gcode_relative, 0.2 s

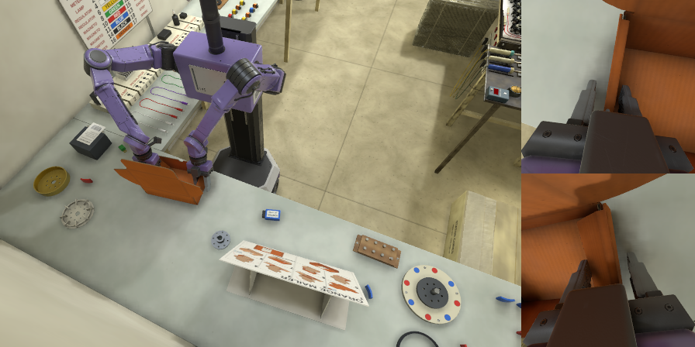R 526 -131 38, 16 8 -98, 10 -99 -7, 56. L 502 88 25, 43 16 -89, 10 -99 -13, 36. Base. Camera 967 559 1105, -48 -21 -85, -35 94 -3

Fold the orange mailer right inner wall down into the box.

T1 G91 G1 X1.6 Y-4.3 Z1.3 A-0.9 B-7.5 C-0.1 S33.1
